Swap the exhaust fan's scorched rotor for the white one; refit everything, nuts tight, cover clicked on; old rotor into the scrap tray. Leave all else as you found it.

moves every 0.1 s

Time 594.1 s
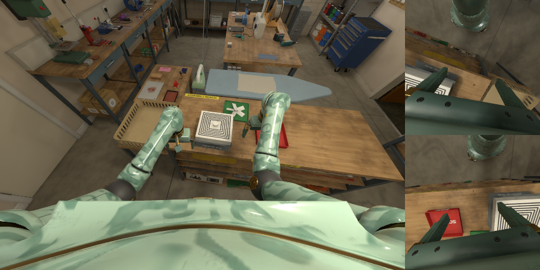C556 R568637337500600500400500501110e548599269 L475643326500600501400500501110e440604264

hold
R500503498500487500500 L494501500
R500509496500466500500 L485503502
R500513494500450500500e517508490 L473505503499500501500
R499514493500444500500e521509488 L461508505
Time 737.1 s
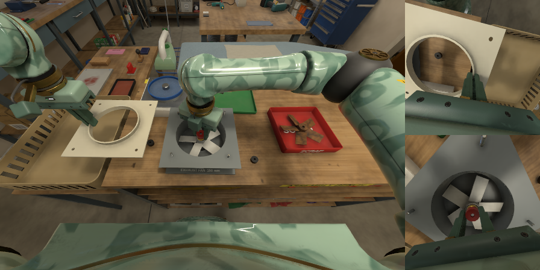C556 R500592310499600500584501446028e572535304 L421575309500600501400500503003e370515257

R500499500500562499500
R500499500500563499500
R500499500500563499500
R500499500500562499500
R500499500500562499500
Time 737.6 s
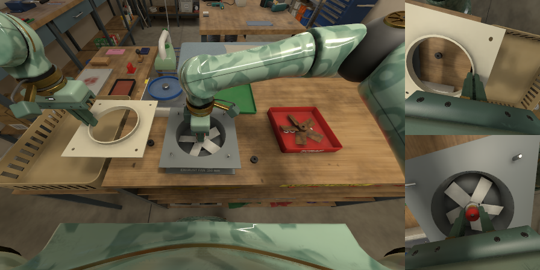C556 R500593309500600500488500401028e571523304 L421575309500600501400500503003e370515257

R500499501500563499500
R500499501500563500500
R500499501500563500500e495480496
R500499501500563500500
R500499501500563500500
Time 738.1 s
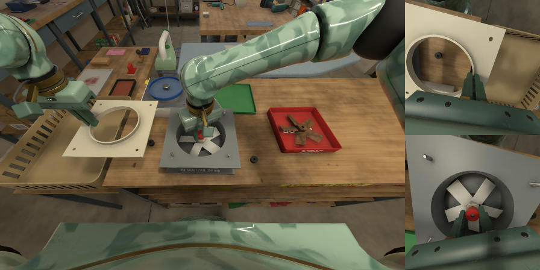C556 R500593310500600500409500458028e567513303 L421576309500600501400500503003e370515258

R500499502501562500500
R501499502501562500500
R501499502501536500513
R501499502500488500500
R501499501500452500500
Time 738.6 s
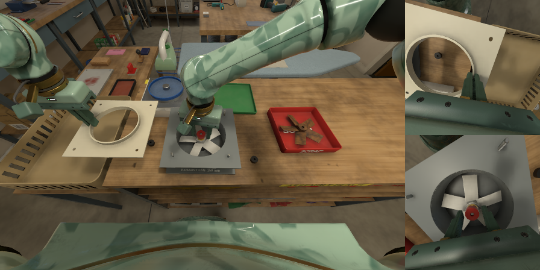C556 R500593310500600499401500513041e564506300 L421576309500600501400500503003e370515258

R501500499500439500500
R500500499501437500500
R499500499500437500500
R500500499500437500500
R500500500500438500500
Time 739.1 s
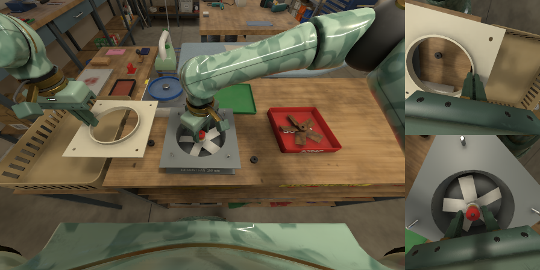C556 R500593310500600500446500416041e569518303 L421576309500600501400500503003e370515257

R500500500500438500500
R500500499500437500500
R500500499500437500500
R500500499500438500500
R500499499500438500500
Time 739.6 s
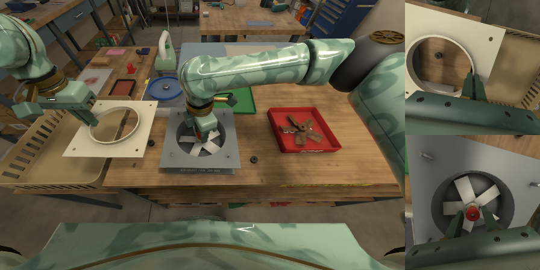C556 R500593310500600500552500415041e571529304 L421576309500600501400500503003e370515258

R500499499500437500500
R500500499500438500500e501524500
R500500500500438500500
R500500500500437500500
R500499499500437500500
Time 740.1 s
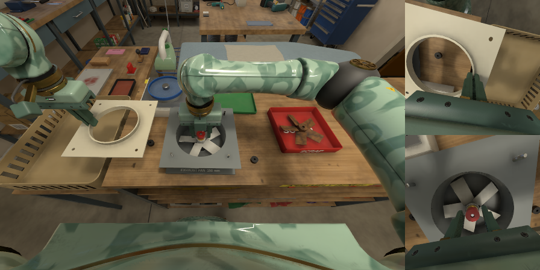C556 R500593310500600500599500511041e572540304 L421575309500600501400500503003e370515257

R500500498500438500500
R500500499500438500500e498524497
R500500500499438501500
R500500499499437500500
R500499499500438500500
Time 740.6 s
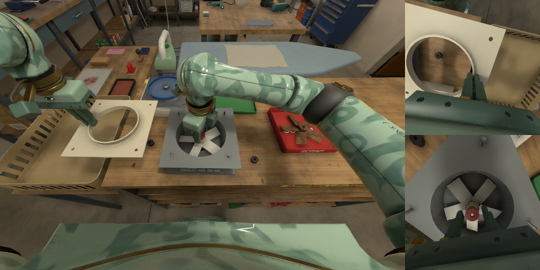C556 R500592309500600500533500594041e571550302 L421575309500600501400500503003e370515257

R500500499500438500500e494522494
R500500500500451500500
R500500500500474500500
hold
hold
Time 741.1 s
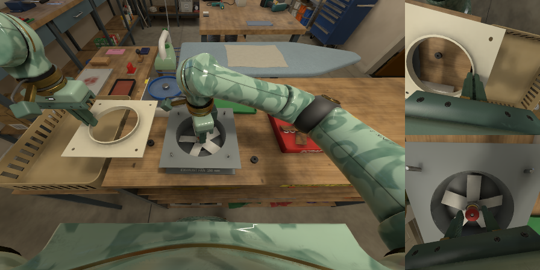C556 R500593310500600500478500598041e569557300 L421575309500600501400500503003e370515257

hold
R500500499500522500460
R500500499500544500500
R500499500500554500500
R501499500500555500500e505484504
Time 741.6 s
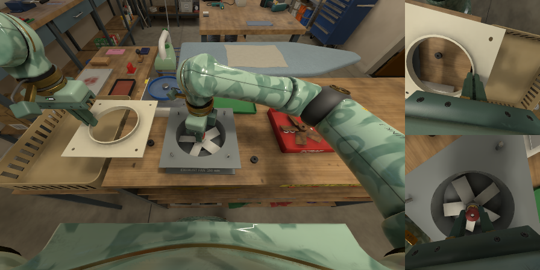C556 R500593310500600499536501593028e570552302 L421575309500600501400500503003e370515257

R501499500501555500500
R501499500501554500500
R501499500500554500500
R501499500500554499500
R501499500501555499500
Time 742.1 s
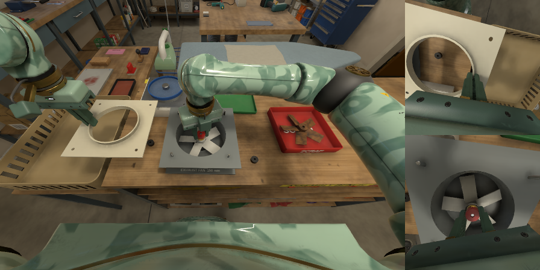C556 R500593310499600500598501522028e572543304 L421575309500600501400500503003e370515257

R500499500500554499500e500483502
R500499500500554499500
R500499500500554499500
R500499500500554499500
R500499500500554499500
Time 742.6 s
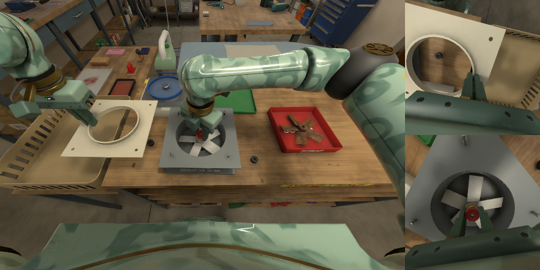C556 R500593310499600500579501439028e572533304 L421575309500600501400500503003e370515257

R500499500500555499500
R500499500500555499500
R500499500500554499500
R500499500500554499500e495483499
R500499500499554499500
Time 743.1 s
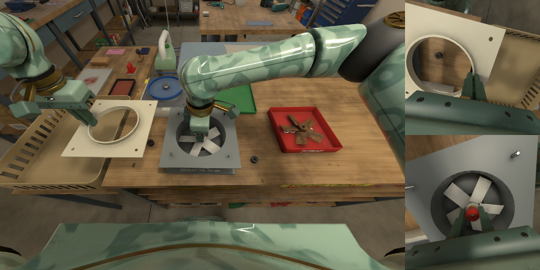C556 R500593309500600500485500401028e571523304 L421575309500600501400500503003e370515257

R500499501499553499500
R500500500500498500500
hold
hold
hold
hold
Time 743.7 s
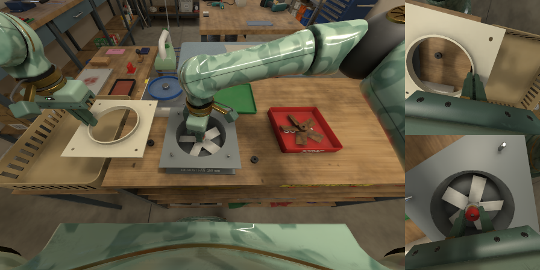C556 R500593309500600500477500403028e570522304 L421575309500600501400500503003e370515257

R500500500501512501500
R500500500501524501500
R500500500501520500500
hold
hold
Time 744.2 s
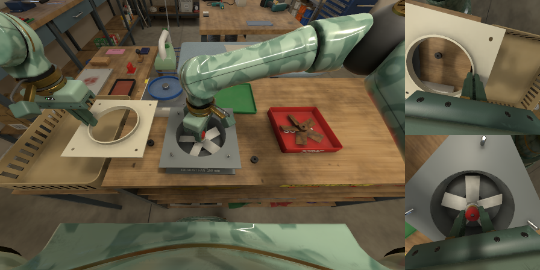C556 R500593309499600500456500410028e570519304 L421575309500600501400500503003e370515257

hold
R501499500501514500500
R501499500501526500500
R500499500501521500500
R500500500500509500500
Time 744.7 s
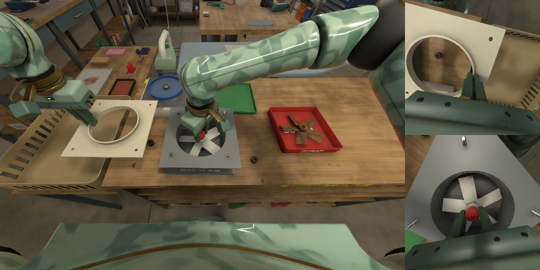C556 R500593309499600501437500422028e569517303 L421575309500600501400500503003e370515257

hold
hold
R500499500500516500500
R500499500500527500500
R500499500500523500500
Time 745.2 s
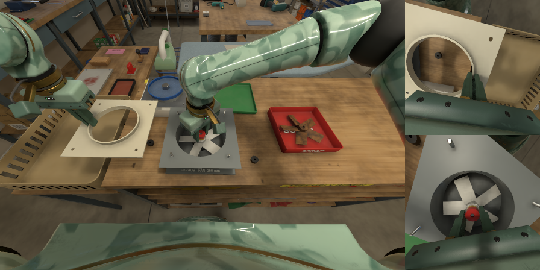C556 R500593309500600500424500435029e568515303 L421575309500600501400500503003e370515257

R501499500500511500516
hold
hold
R500500499
hold
hold
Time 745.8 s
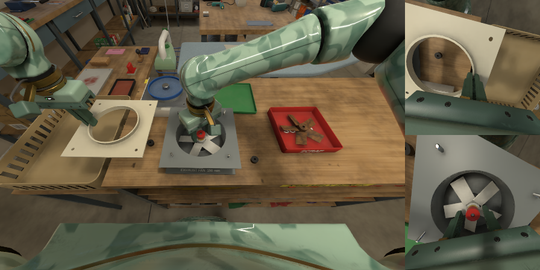C556 R500593309500600500418500443045e568514303 L421575309500600501400500503003e370515257

hold
R500493499
R500485499
R500475500
R503468500500496500500 L502499499
R518468501500480500500 L510499499
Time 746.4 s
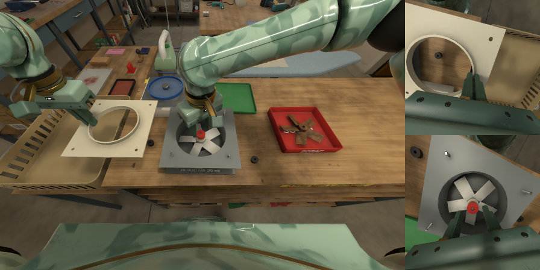C556 R500584309500600501419500441045e570508301 L421575309500600501400500503003e370515257

R536474501500463500495 L520499500
R549483502500454500500 L535499501
R553489503500452499500 L546498501
R554492503500452499500 L551499500
R553493503500452499500 L552499500
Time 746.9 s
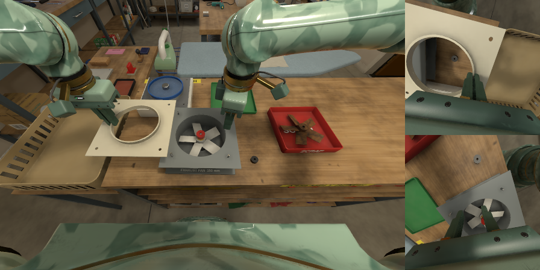C556 R523574311499600501482501402040e594512295 L439575309499600500400499503003e379508270

R554494502499451499500 L553499500
R554494502499451499500 L554498500
R554494503500452499500 L554498500
R554494503500452500500 L553499500
R554495503500452500500 L552500500
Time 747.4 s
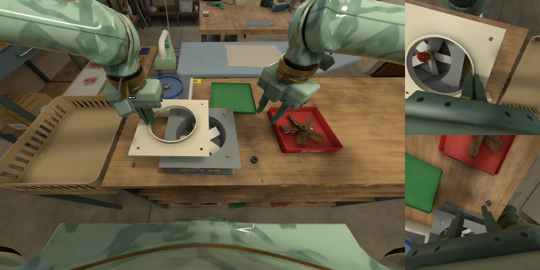C556 R551571312499600501564501423040e616522281 L466575309499600500400499503003e400501287

R551497503500454499500 L549502500500499499500
R540501502500463499500 L538505500
R527505501500474499500 L525507500
R513505500500486499500 L512505500
hold
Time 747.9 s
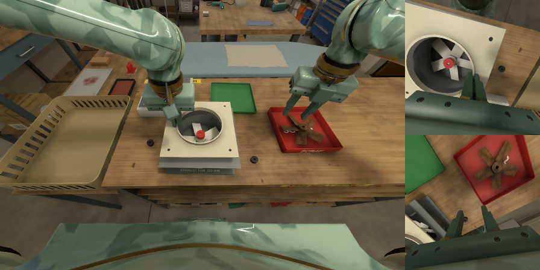C556 R568572313499600500595501469040e626529270 L482577309499600500400499502003e416500295

hold
hold
hold
L500506501500501499500
L500511501500502499500
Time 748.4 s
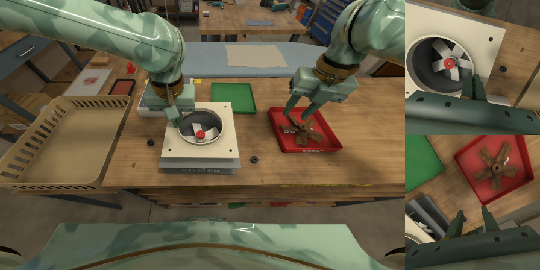C556 R569572313500600500596500470040e626529271 L483579309500600500400500503003e416501295

L500509501
hold
L500499499501500500500
hold
hold
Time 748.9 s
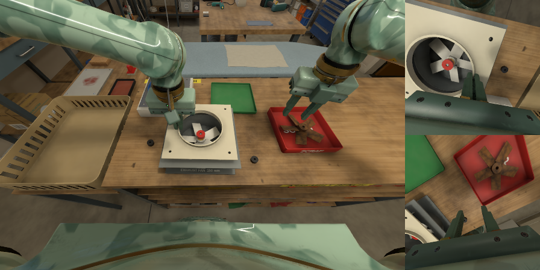C556 R569572313500600500595500470040e626529271 L483581309500600501400500504003e416502296

hold
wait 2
L500502499500499500500
L500504499
L500505499
L500505500
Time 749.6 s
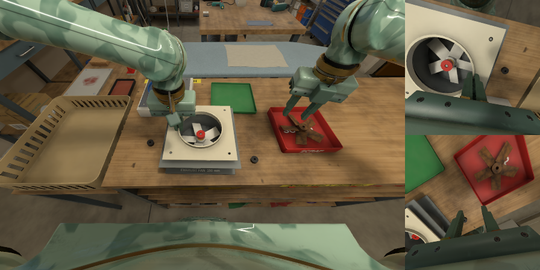C556 R569572313500600500595500470040e626529271 L483583309500600501400500503003e416503296

L500505500
L500505499
L500505499
L500505499
L500505500
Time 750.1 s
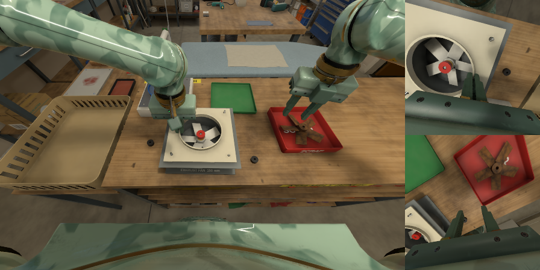C556 R569572313500600500595500470040e626529271 L483586309500600501400500503003e417505297

L500505500
L500505500
L500503499
L500501499
hold
hold
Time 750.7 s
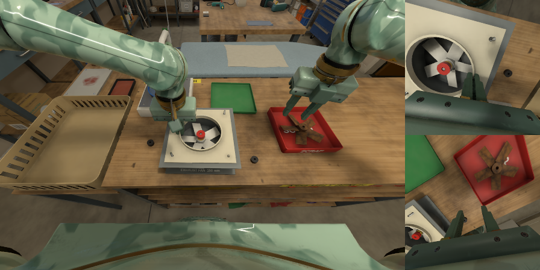C556 R569572313500600500595500470040e626529271 L483588309500600501400500503003e417506298

L500500500500500500523
hold
hold
L500500499
hold
hold
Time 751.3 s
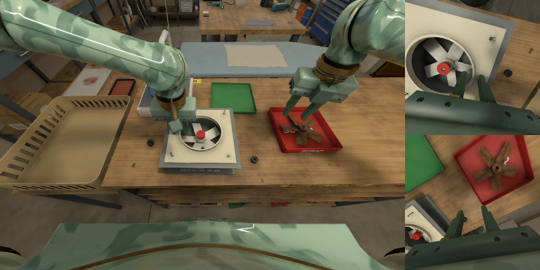C556 R569572313500600500595500470040e626529271 L483588309500600500400500503026e417506298

L500495500
L500484500
L497476508500501500520
L490476526500502500500
L484482543500502500500
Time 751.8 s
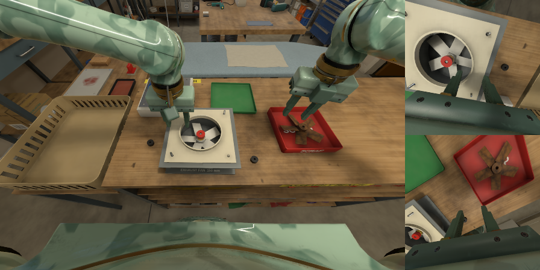C556 R569572313500600500595500470040e626529271 L482580314500600501400500504046e415503296

L481490553500502500500
L480496555500502500500
L480498555501503501500
L480498555501503501500
L481498556501503500500
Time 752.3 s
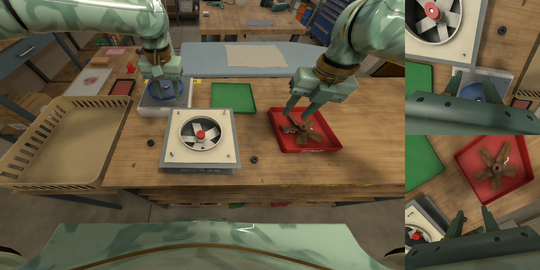C556 R569572313500600500595500470040e626529271 L472577342500600500400500509046e416509299

L481499556501502500500
L480501556501502501500
L483503549501502501500
L487507537501502500500
L492508523
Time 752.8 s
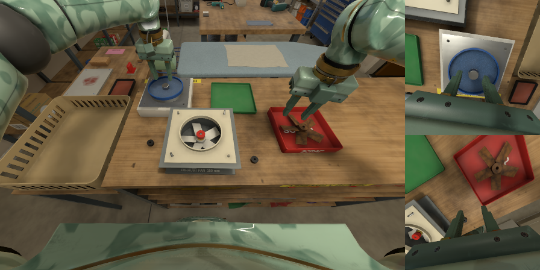C556 R569572313500600500595500470040e626529270 L463578368500600499401501513046e429520304

R500499499
L500501503
hold
hold
L501509500
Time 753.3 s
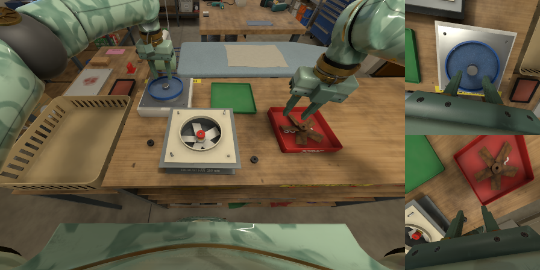C556 R569572313500600500595500470040e626529270 L462579371500600500401500513046e432522305

L501517500
L501520500
L500517501
L500516500
L500513499
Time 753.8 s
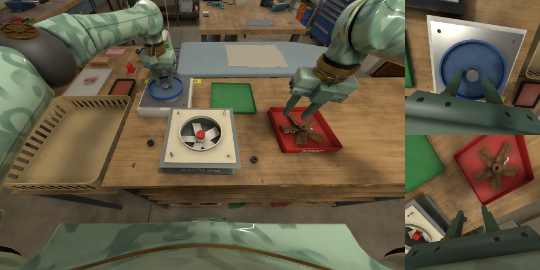C556 R569572313500600500595500470040e626529270 L463588371500600500401500513046e432527305

L500508499
hold
hold
hold
hold
L500499500500500501460
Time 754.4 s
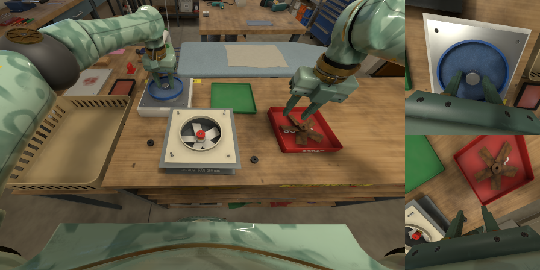C556 R569572313500600500595500470040e626529270 L463591371500600500401500513046e432528306

L500499500500500501460
L500500499500500500460
L500500499500500500490
L500500499500500500490
L500500499500500500490
hold
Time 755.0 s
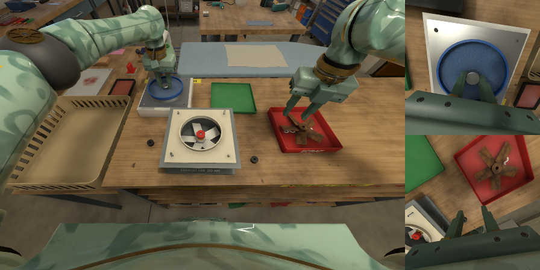C556 R569572313500600500595500470040e626529270 L463591371500600500401500513029e433528306

hold
L500488499
L501474498e499484499
L503459496e498475497
L506453490e495471495
L514462477e484472492
